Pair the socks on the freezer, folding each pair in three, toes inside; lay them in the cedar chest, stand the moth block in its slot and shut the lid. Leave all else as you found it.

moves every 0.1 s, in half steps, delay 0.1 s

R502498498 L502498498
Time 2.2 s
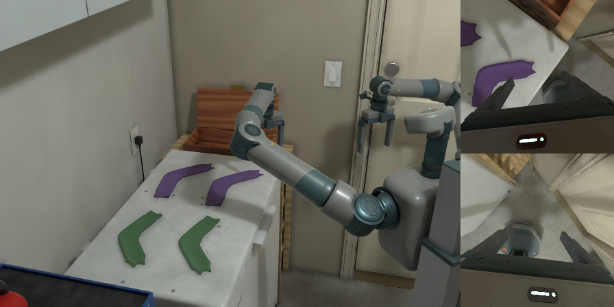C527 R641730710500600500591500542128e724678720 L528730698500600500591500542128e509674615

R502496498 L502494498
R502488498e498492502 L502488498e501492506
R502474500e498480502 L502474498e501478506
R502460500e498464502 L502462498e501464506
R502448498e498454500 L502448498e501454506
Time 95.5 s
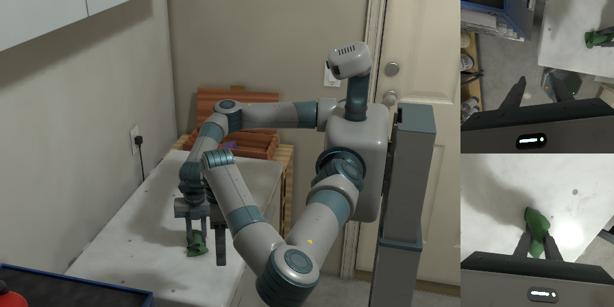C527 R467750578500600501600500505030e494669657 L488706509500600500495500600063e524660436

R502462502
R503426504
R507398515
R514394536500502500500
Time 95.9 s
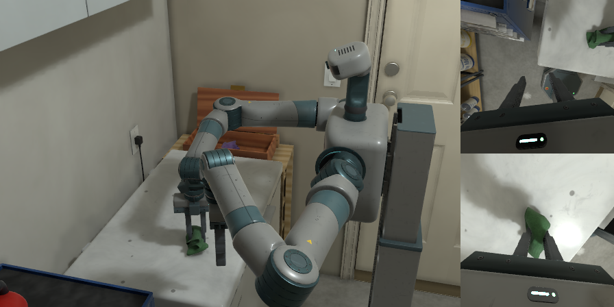C527 R466744578500600500600500505030e494666657 L488706509500600500495500600063e524660436

R525416577500504500500
R533444616500506500500
R540472645500506500500
R546490659500508498500
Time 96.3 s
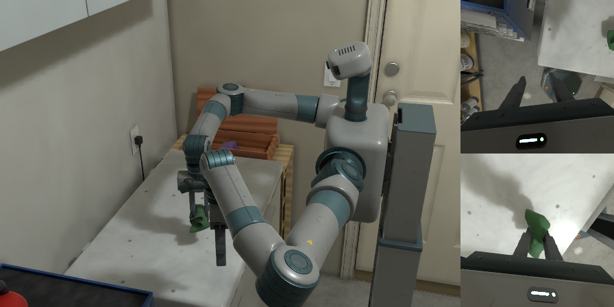C527 R469732587500600501600500503030e496657668 L488706509500600501495499600063e524660436

R549498662500508498500
R549500662500508498500e563496652
R549502664502508498500
R547502665502508500500
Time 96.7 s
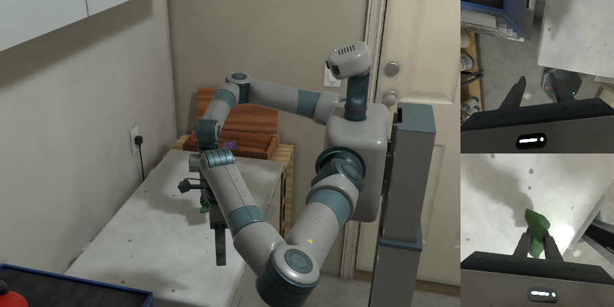C527 R477730616499600500600501498030e504656693 L488706509500600500495500600063e524660436

R547502665502508500500
R547502665500508498500
R549502664500508498500e612508630
R549502664502508498500e619504620
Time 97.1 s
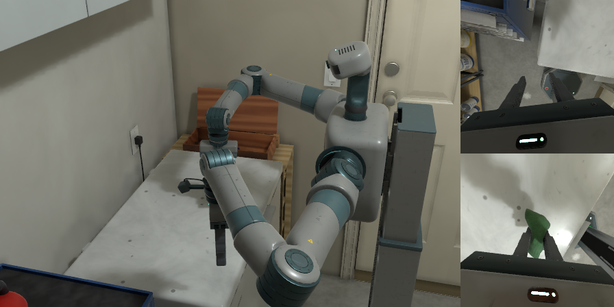C527 R485731643499600500600501494030e518656717 L488706509500600501495499600063e524660436

R549502664502508500500e625502609
R549502662502508500500
R549500662502508500500
R549502662502508498500
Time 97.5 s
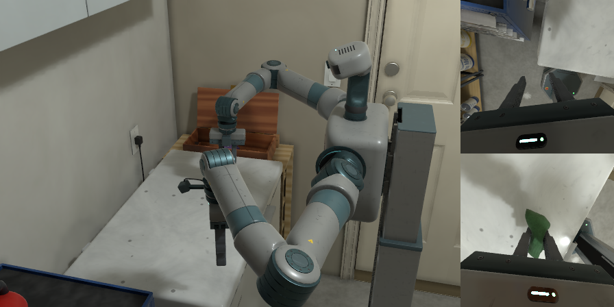C527 R492731669499600500599501489030e539657736 L488706509500600501495499600063e524661435

R547502665502510498500
R547502665500510500500e637514559
R547500665500508500500e638508550
R547500663500508500500
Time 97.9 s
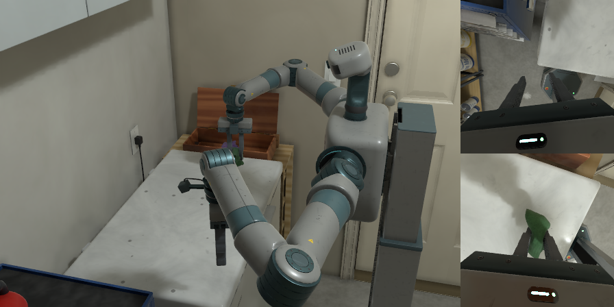C527 R499732693500600500599500485030e562660749 L488706509500600500495500600063e524661435

R547502663502508500500
R547502663502508500500
R547500663502508500500
R549500662502508500500
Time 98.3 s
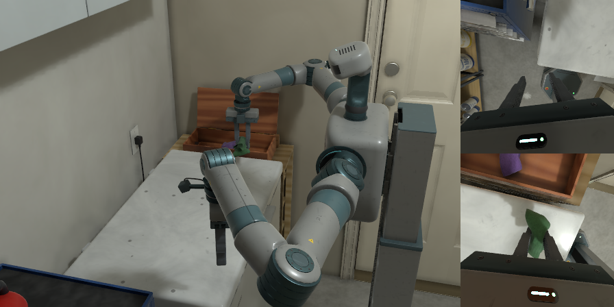C527 R507732722500600499598500480030e584662755 L488706509500600500495500600063e524661436

R549500662502508500500e582508507
R547502663502508500500e567504503
R547502663502508500500e555502501
R543502653502508500500
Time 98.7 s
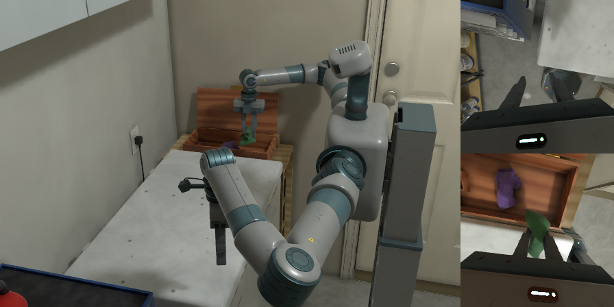C527 R515733749500600499597500476030e598664756 L488705510500600500495500600063e524660436

R533500614
R521498569
hold
hold
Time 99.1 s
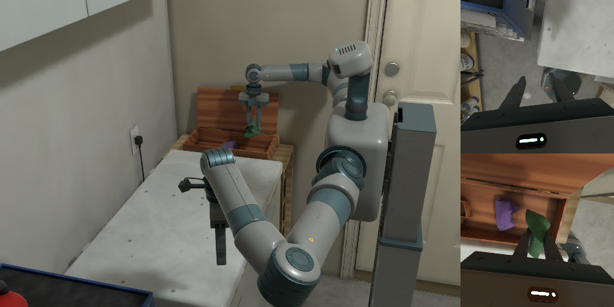C527 R520733767500600499596500473030e604665756 L489705510500600500495500600063e524660436

R500496502502502500500
hold
hold
R502498498
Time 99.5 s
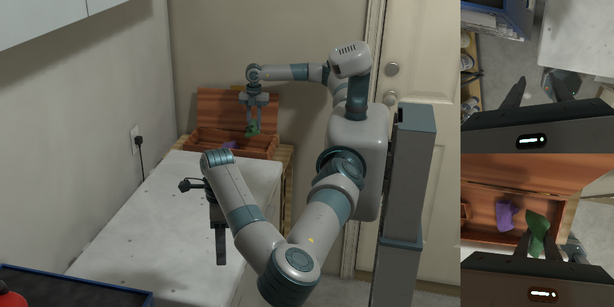C527 R520733768500600500596500472030e604665756 L488705510500600500495500600063e524660436

hold
R502518498
R502552500
R502584502
R500604502
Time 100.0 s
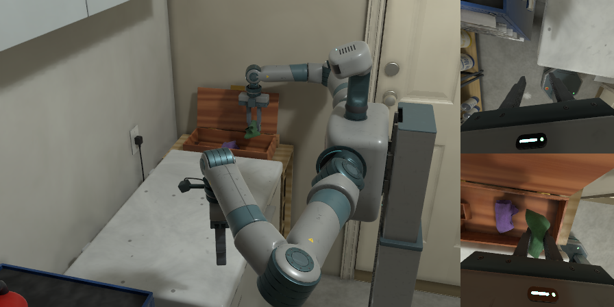C527 R520736768500600500596500472030e604665756 L489705510500600500495500600063e524660436

R500608502500500502500
R500604500
R502592500
R502578500
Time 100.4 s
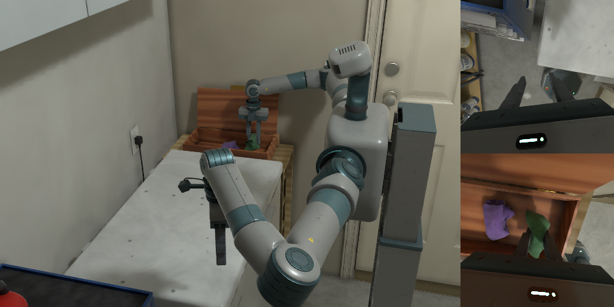C527 R520753768501600500596499472030e602669756 L488705510500600500495500600063e524660436

R504556499
R502530500
hold
hold
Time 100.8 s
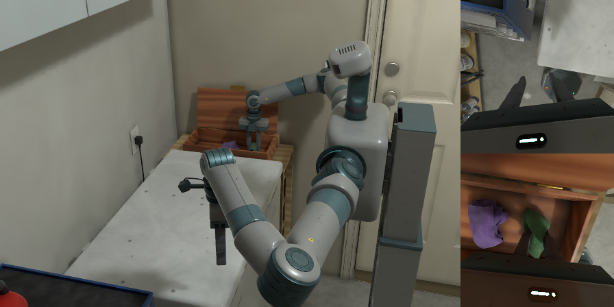C527 R520764768500600500596500472030e601672756 L488705510500600500495500600063e524660436

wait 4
R500498498
hold
hold
R502498498500500500540
R502498498500500500540
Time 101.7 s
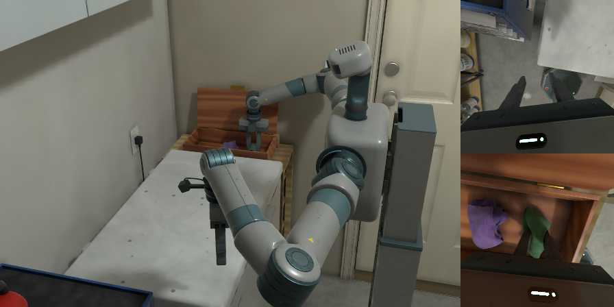C527 R520764768500600500596500472031e600672756 L488706510500600500495500600063e524660436

R502498498500500500540
R502498500500500500524
hold
hold
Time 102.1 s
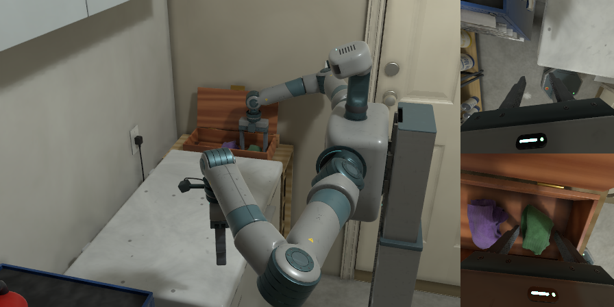C527 R520764768500600500596500472095e600672756 L488705510500600500495500600063e524660436

R502472500500500500504e500484502
R502426500e508476501
R500382500500500500503
R502360498
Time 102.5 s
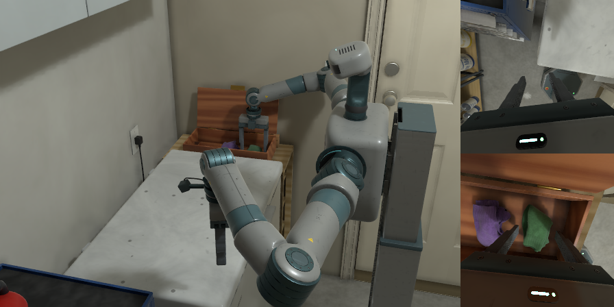C527 R520758768500600500596500472102e601670756 L488706510500600500495500600063e524660436

R498352502502500500500
R491352508
R475350520506500497500
R457350533512500496500
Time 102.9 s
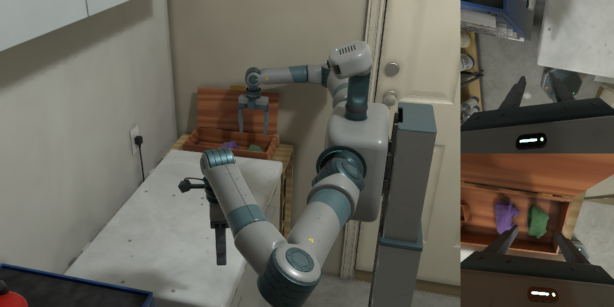C527 R519735769500600501596501472102e604666756 L489705510500600500495500600063e524660436

R441348548515500495495e414448494
R430348556517500493500e395436487
R428350566519500493495
R430356580523500492500
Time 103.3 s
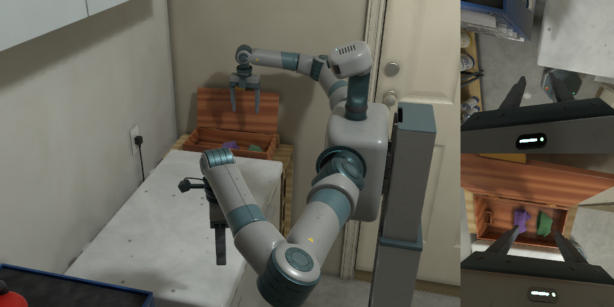C527 R509710777502600508596500472093e592658755 L488705510500600500495500600063e524660436

R445374596525500494500
R466402613525500494500
R492436623523500494500
R512466626521500494500
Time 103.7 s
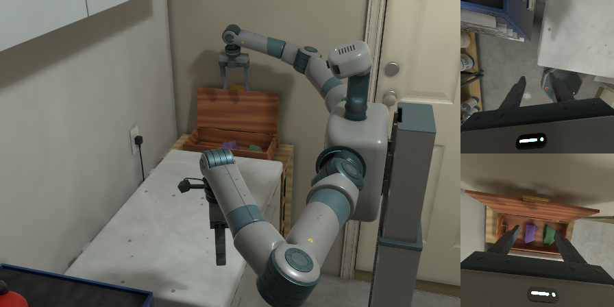C527 R501692790506598518596500472093e575648751 L488706510500600500495500600063e524660436

R521484606518500497500
R520496572
R512500539508500499500
R507500517
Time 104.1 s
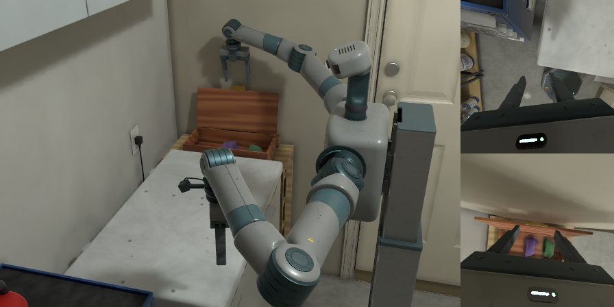C527 R503688808508596527596500472093e569645749 L488705510500600500495500600063e524660436

hold
hold
hold
hold
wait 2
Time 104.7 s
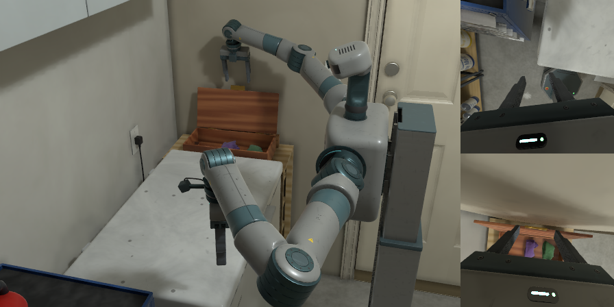C527 R503688810508596528596500472093e569645749 L488705510500600500495500600063e524660436

R504498497
hold
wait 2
R505516505
R506536509
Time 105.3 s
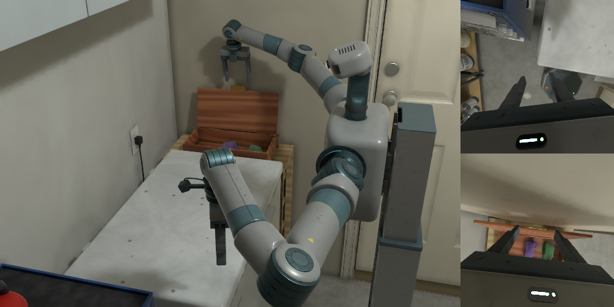C527 R503689810508596528596500472093e569645749 L488705510500600500495500600063e524660436

R507552515
R507552515500500500496
R506538511
R505518505500500500496
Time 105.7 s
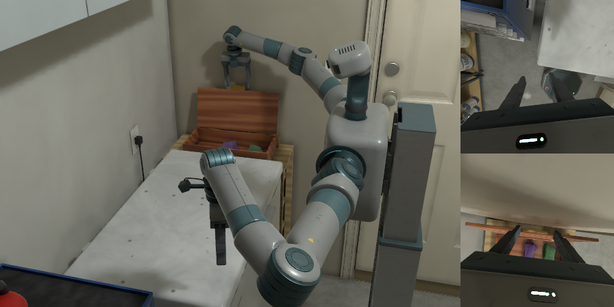C527 R504696812509595528596500472089e570649750 L488705510500600500495500600063e524660436

hold
R502500498500500502496
R502498498
R502498498500500500496
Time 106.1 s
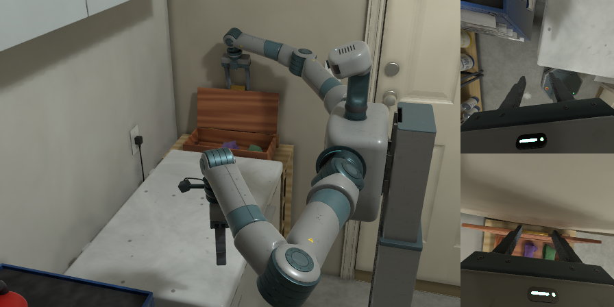C527 R504698812508596528596500472081e570650750 L488706510500600500495500600063e524660436

hold
R504498497500500500496
hold
R504498499500500500496
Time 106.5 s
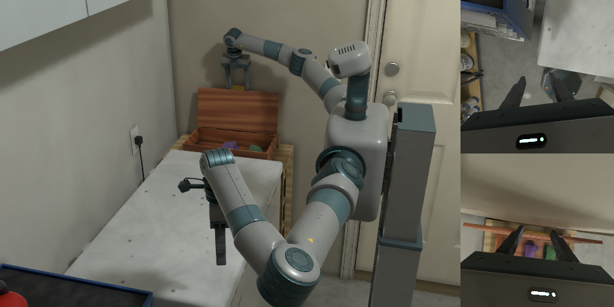C527 R504698812508596528596500472074e570650750 L488706510500600500495500600063e524660436

hold
R504498499500500500496
R504498497
R503496491502500500496
R494492462504500499500
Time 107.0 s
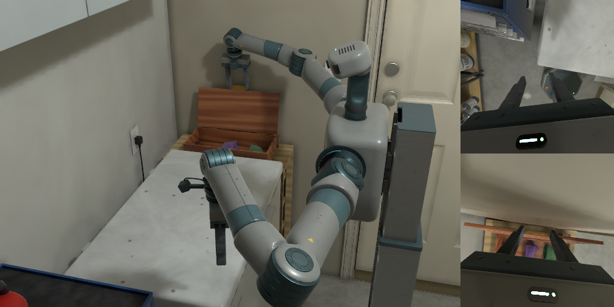C527 R504698813508596528596500472070e570650750 L488706510500600500495500600063e524660436

R484490428506500499500
R478492400508500497500
R474498389508500497500e506494501
R473508385508500497500
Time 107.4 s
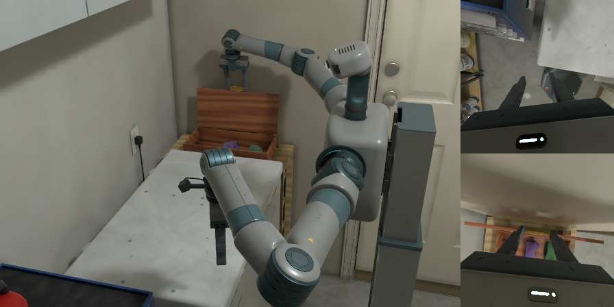C527 R501697804509594532596501472070e573650751 L489705510500600500495500600063e524660436

R473518387508500497500
R474528389508500499500
R474538391508500499500
R475548395508500499500
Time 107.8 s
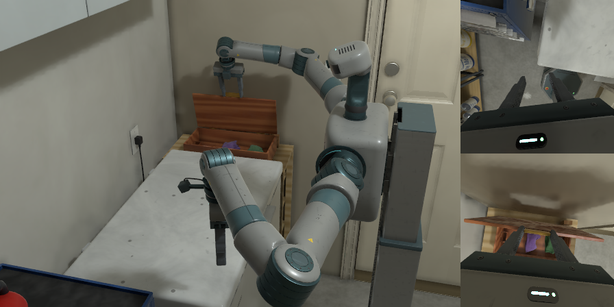C527 R496699786511592538596500473070e573650751 L488706509500600500495500600063e524660436

R475556399508500497500
R479564406510500496500
R479574410510500496500
R483582418510500498500
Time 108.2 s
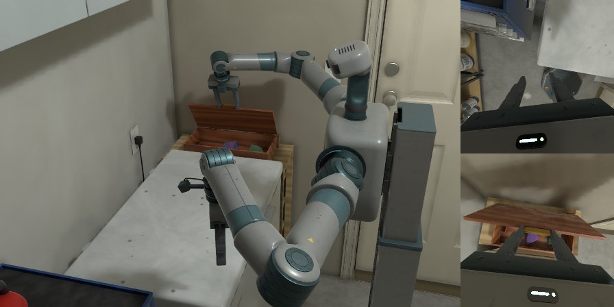C527 R492707770512590542596500472070e568652750 L488706509500600500495500600063e524660436

R484590426508500499500
R487596435508500499500e451532484
R489602443508500497500
R492608453510500496500
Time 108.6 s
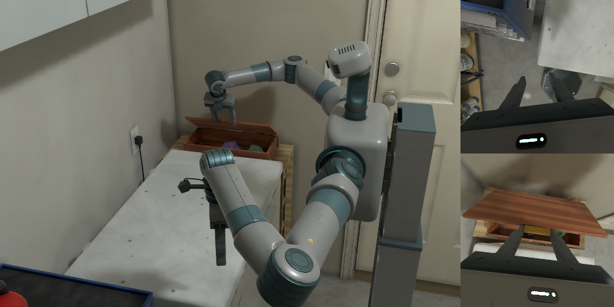C527 R488721757513587547596500472070e561657748 L488706509500600500495500600063e524660435

R494608462510500498500
R498598474508500499500
R499582484506500499500
R500564490504500499500
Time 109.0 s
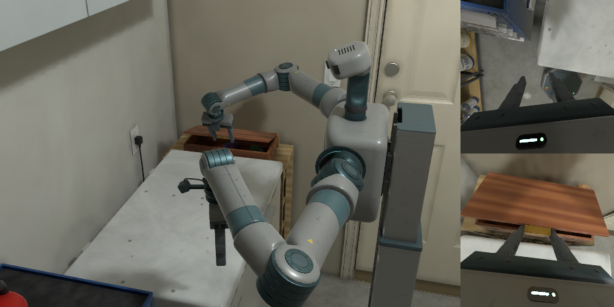C527 R486738751515584552596500472070e554664745 L488706509500600500495500600063e524661436

R501552494504500499500
R503534495
hold
hold
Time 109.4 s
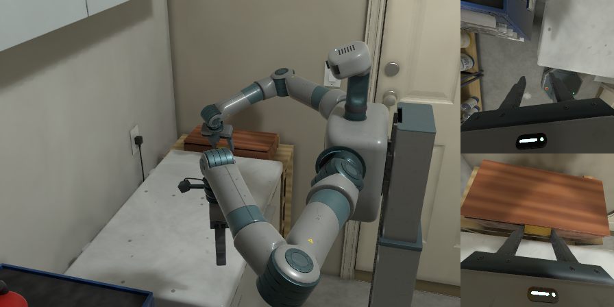C527 R486748749516582554596500472070e551669744 L488706509500600500495500600063e524661436

hold
hold
R502498500500500500522
hold
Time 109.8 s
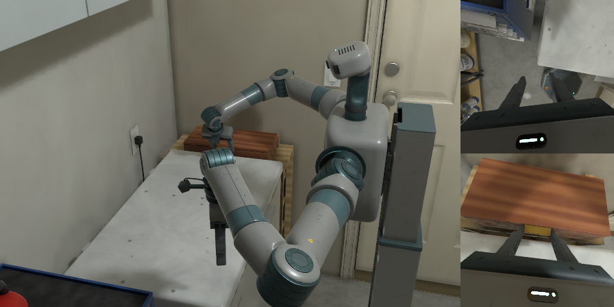C527 R486749749516582555596500472070e551669744 L488706510500600500495500600063e524661436

hold
hold
R501492496
R496460478
R498426464496500503495
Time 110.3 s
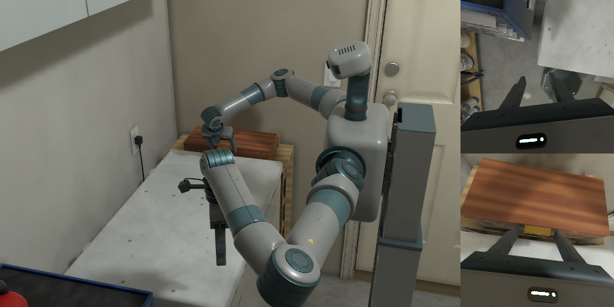C527 R486749749516582555596500472092e551669744 L488706509500600500495500600063e524661436

R520410485488500504500
R554414522479500506495
R581430564471500507500
R597444587467500509496
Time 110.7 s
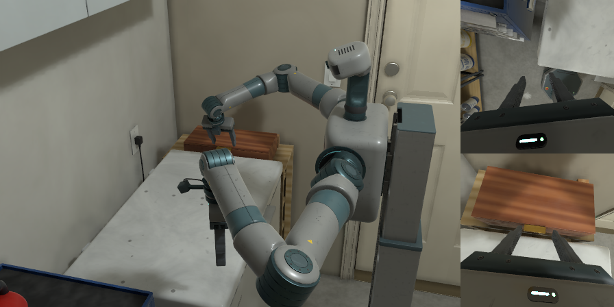C527 R488737747514585551596500472082e556664746 L488706509500600500495500600063e524661436

R603456599467500509500e657484545
R606462600467500509497
R611472599469500507500
R617484596473500506500
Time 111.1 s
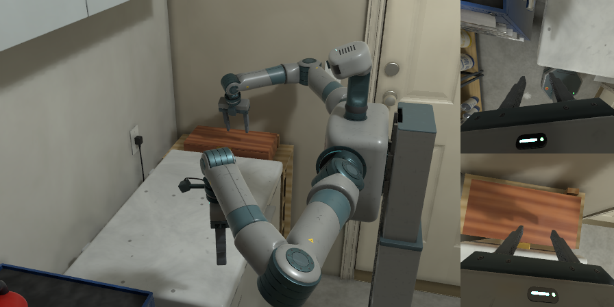C527 R504728761509594534596500473075e581661754 L489705510500600500495500600063e524661436

R625502597477500506500
R629518594481500505500
R635528594483498505500
R632536588485498505497
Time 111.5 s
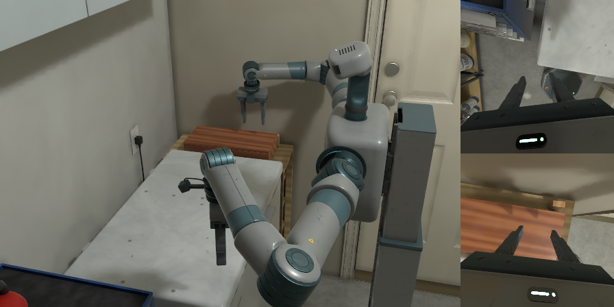C527 R523728777506598520596500473075e604664756 L489705510500600500495500600063e524661436

R616548576487498504500
R592558564490500504500
R560564543494500501500
R532564525
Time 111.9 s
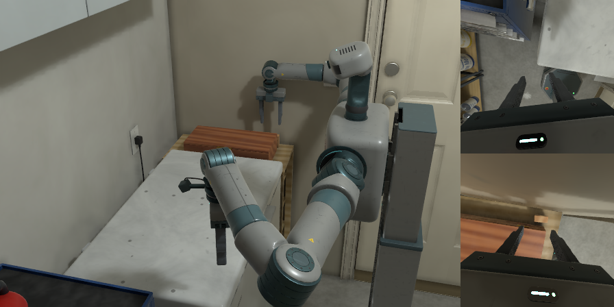C527 R543735790503599511597500474072e621667754 L489705510500600500495500600063e524661436

R516562512
R509556507500500500500
R505540503
R502524502
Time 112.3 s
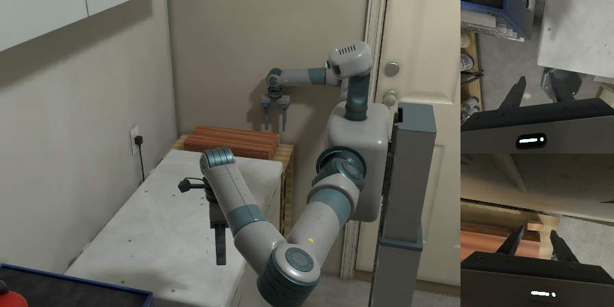C527 R547746794503599510597500474072e622668754 L488706510500600500495500600063e524661436

hold
hold
hold
hold
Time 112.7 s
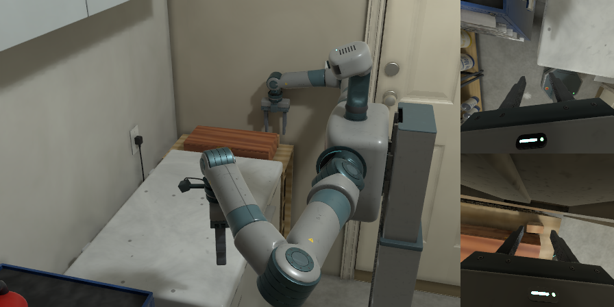C527 R547749794503599510597500474072e622669754 L488705510500600500495500600063e524661436

R500516500500494500500
R496534501500490500500
R496550503
R499552504
R500536502
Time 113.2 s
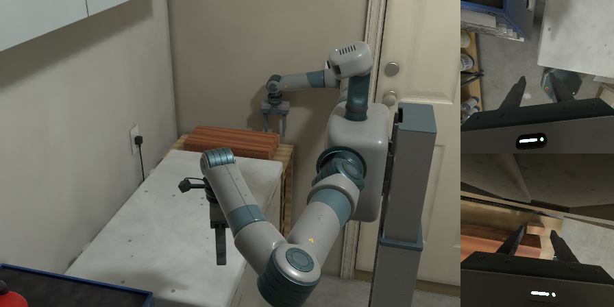C527 R547754795503599510597499478072e621669754 L489705510500600500495500600063e524661436

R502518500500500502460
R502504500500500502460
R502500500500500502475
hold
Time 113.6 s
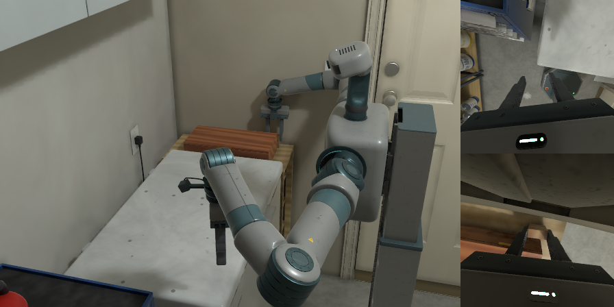C527 R546759795502599510598500478049e620670754 L488705510500600500495500600063e524661436

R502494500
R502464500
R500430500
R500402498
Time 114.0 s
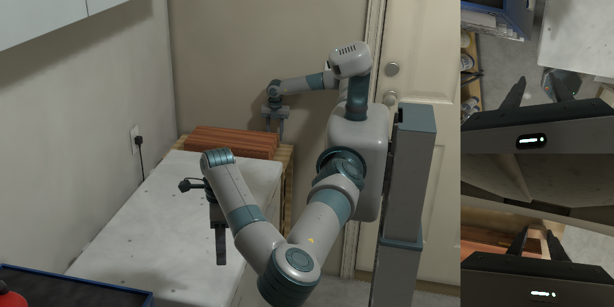C527 R547758795502600510598500478049e620670754 L488706510500600500495500600063e524661436

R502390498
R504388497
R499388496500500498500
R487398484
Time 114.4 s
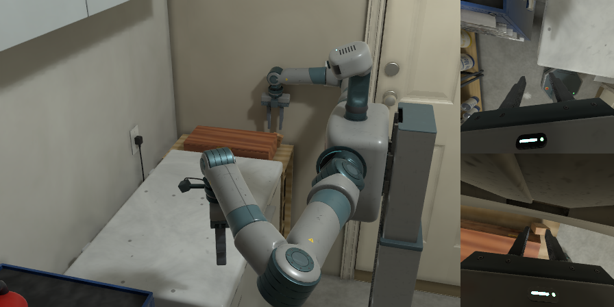C527 R546741795501599510598501478030e623668754 L489705510500600500495500600063e524661436

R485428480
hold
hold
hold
